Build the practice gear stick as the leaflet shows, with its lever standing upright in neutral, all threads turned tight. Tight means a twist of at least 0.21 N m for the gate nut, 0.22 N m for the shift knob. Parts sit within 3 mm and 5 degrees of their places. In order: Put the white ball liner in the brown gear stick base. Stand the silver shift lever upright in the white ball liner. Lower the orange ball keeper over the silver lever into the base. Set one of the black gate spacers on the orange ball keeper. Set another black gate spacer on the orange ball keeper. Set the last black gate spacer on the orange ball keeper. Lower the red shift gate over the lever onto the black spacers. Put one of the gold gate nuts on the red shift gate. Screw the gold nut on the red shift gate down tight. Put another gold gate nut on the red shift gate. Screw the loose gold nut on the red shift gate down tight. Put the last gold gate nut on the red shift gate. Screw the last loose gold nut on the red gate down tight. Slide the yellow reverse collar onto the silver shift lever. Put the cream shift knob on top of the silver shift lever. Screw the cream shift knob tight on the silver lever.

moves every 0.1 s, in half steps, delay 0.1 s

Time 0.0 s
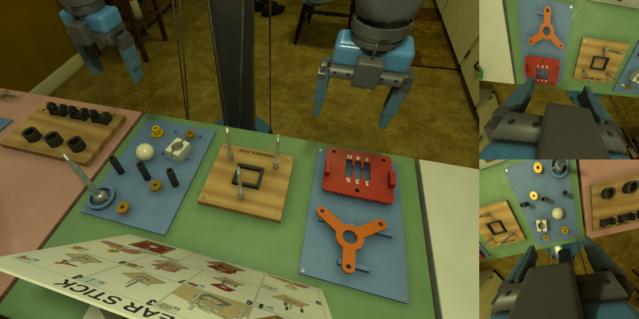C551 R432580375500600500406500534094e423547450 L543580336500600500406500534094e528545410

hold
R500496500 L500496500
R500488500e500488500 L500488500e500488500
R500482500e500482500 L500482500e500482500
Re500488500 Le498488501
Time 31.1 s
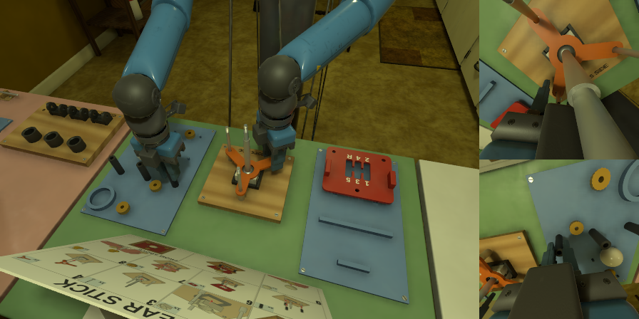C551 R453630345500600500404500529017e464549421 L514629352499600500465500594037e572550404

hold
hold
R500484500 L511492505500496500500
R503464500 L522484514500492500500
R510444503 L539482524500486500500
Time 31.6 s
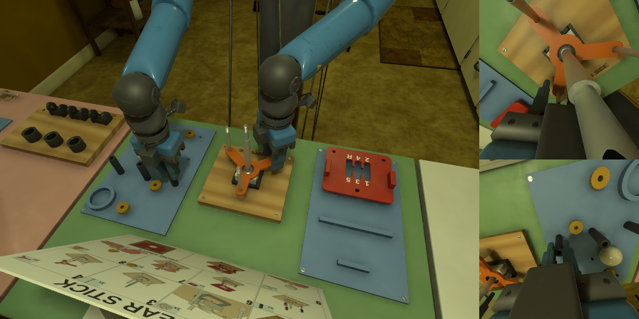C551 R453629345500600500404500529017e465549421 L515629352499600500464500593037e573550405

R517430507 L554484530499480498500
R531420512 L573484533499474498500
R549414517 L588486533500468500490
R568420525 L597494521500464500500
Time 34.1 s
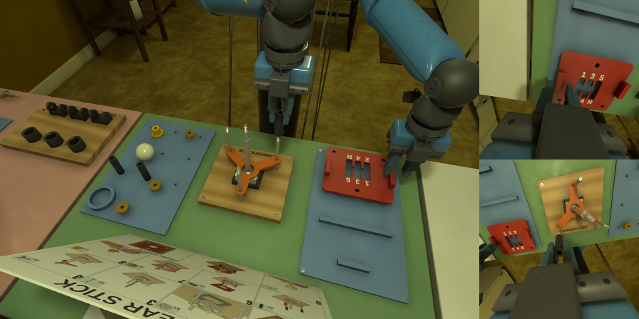C551 R517596354500600500404500528017e474549420 L583628341500600500404500528027e567548417

R500510500
R500510500
R500508500
R500508500
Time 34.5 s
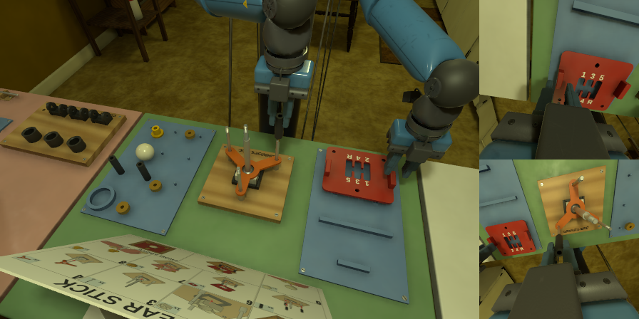C551 R517598353500600500404500528017e474549420 L583628341500600500404500528027e567548417

R500510500
R500510500
R500510500
R500510500
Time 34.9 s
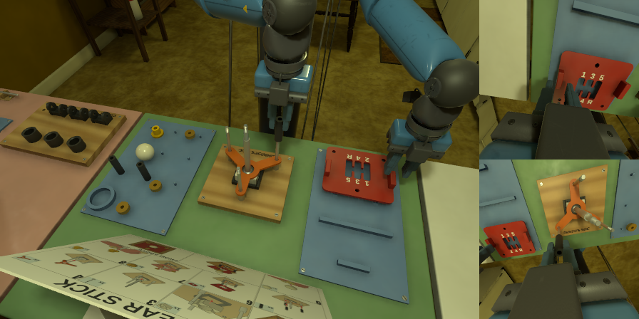C551 R517601353500600500404500528017e474549420 L583628341500600500404500528027e567548417

R500508500
R500506500
hold
hold
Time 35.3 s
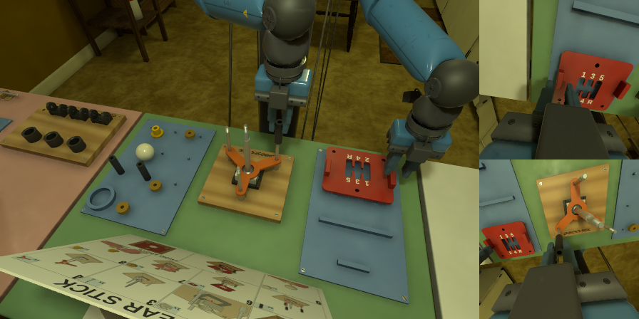C551 R517603353500600500404500528017e474549420 L583628341500600500404500528027e567548417

hold
R500524500
R500550500
R500558500
R500556500500500500513
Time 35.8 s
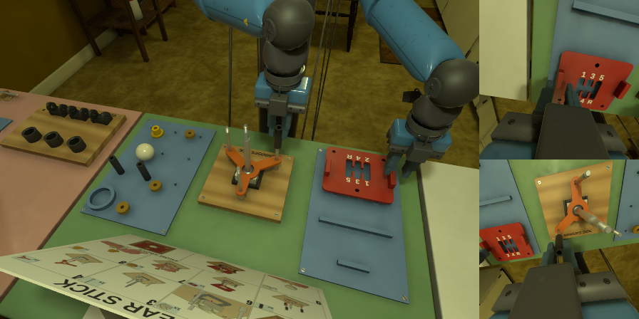C551 R517608353500600500404500528017e474549420 L583628341500600500404500528027e567548417

R500544500
R500526500
R500512500
hold
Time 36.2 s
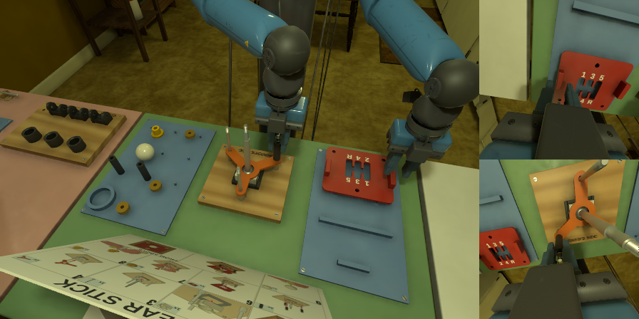C551 R517618353500600501404500528022e474548420 L583628341500600500404500528027e567548417

hold
hold
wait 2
R500482503
R498462501500498500500
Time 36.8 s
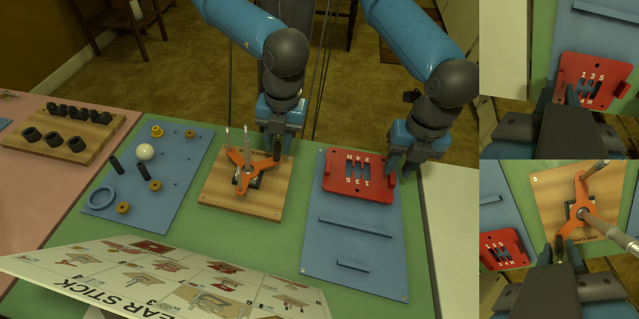C551 R517618353500600500404500528030e474548420 L583628341500600500404500528027e567548417

R496442501
R490428503500496500500
R476424508500494500500
R458428513500492500500
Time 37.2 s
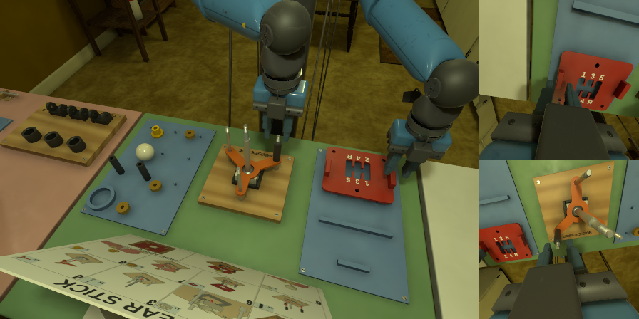C551 R516606354500600500403500526030e473549421 L583628341500600500404500528027e567548417

R437448518500492500500
R421472520500492500503
R405502519501492502500
R394524517501492502500
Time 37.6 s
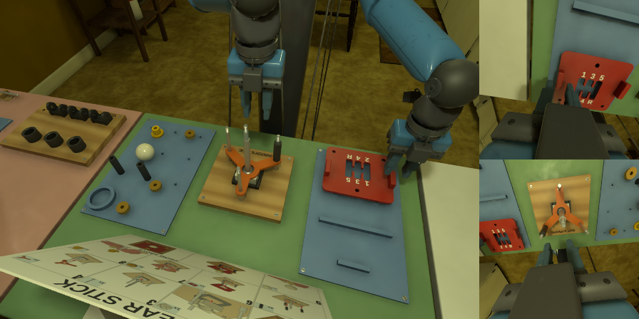C551 R503595357501600500402501520030e468550428 L583628341500600500404500528027e567548417

R388538509500492500500
R387544500498492501500
R388546492500492503500
R388546485500492503500
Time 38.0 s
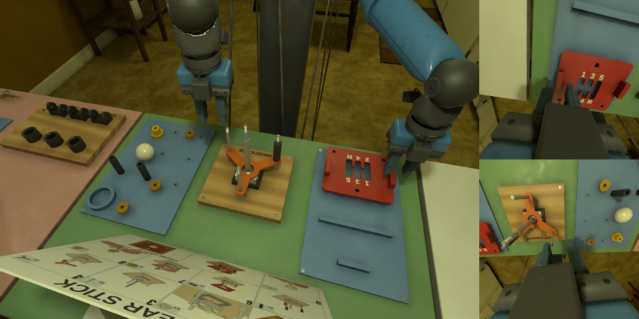C551 R479602359501600500401501514033e465549438 L583628341500600500404500528027e567548417

R386544479500492503500
R386546476500492503500
R395546477498492501500
R406546479498492501500
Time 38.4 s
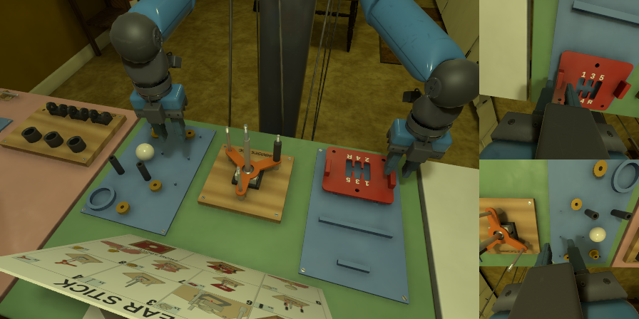C551 R454612355501600500400501508033e467550434 L583628341500600500404500528027e567548417

R421540483500494503500
R438532486500496503500
R459524490
R476518495501498502500
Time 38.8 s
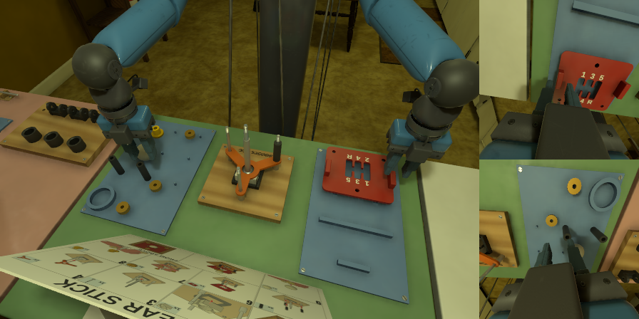C551 R437621351501600500400501503033e464549426 L583628341500600500404500528027e567548417

R488510497
hold
hold
hold
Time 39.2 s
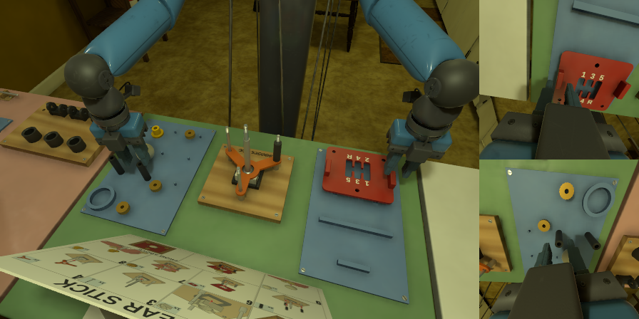C551 R434623350500600500400500503033e463549423 L583628341500600500404500528027e567548417

R500516500498500501500
R500530497
R500530497
R500524500500500500476
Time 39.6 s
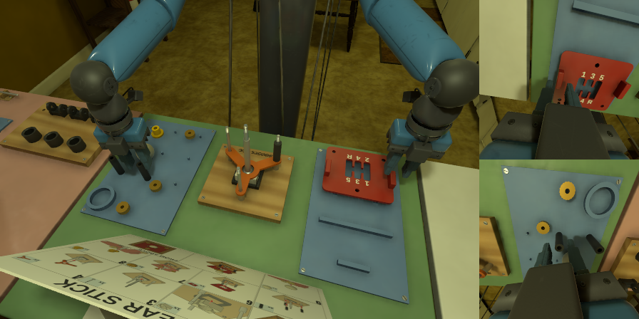C551 R434627350500600500400500503033e463549423 L583628341500600500404500528027e567548417

R500514500
R500506500
R500502500
hold
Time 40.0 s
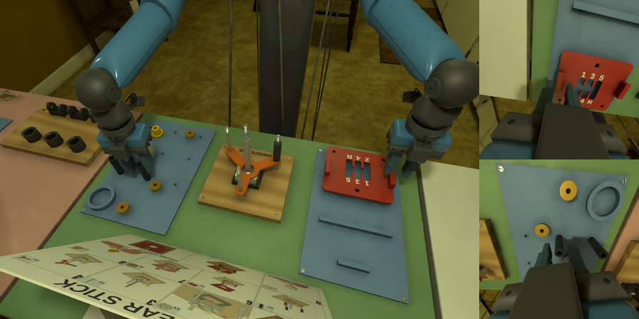C551 R434630350500600500400500503028e462549422 L583628341500600500404501528027e567548417

hold
hold
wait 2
R500482500
R502464499
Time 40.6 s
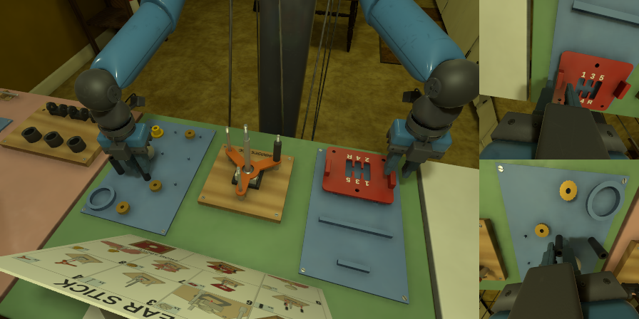C551 R434630350500600500400500503016e462549422 L583628341500600500404500528027e567548417

R510450497500498500500
R521440495500496500500
R535430490500496500500
R549424487502494499500
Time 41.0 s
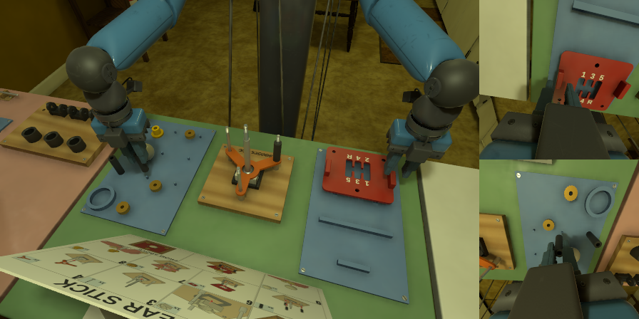C551 R437618349500600499400500501016e463549424 L583628341500600500404501528027e567548417

R568428481502494499500
R583436475500494500500
R591444472500492500500
R597450470502492499500
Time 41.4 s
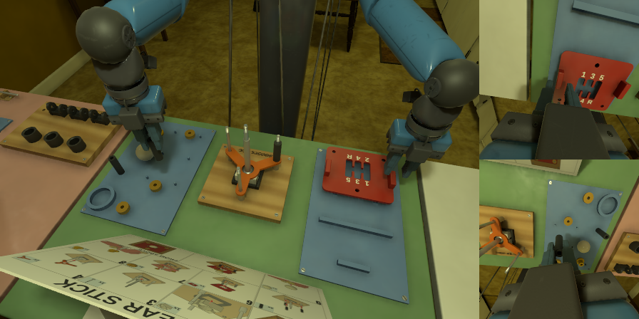C551 R453603345499600499400499496016e465549424 L583628341500600500404501528027e567548417

R601454469500494497500
R601460469500494497500
R601472469502492499500
R597484470500492500500
